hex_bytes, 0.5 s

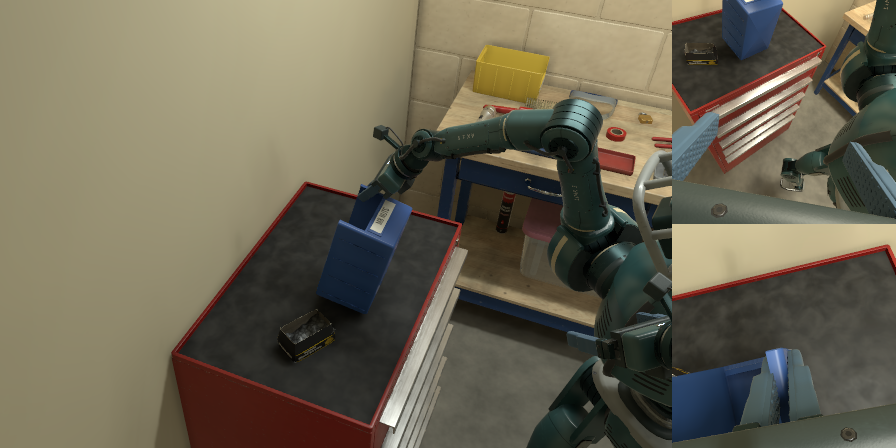R 83 910 1190, -57 78 24, 38 0 92, 9. L 409 735 647, -26 62 74, 95 1 33, 110. Camera 1153, 1 64 77, 100 -2 0

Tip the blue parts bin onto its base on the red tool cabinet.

9769D08A480DA7680CFF68008007FF800800800000
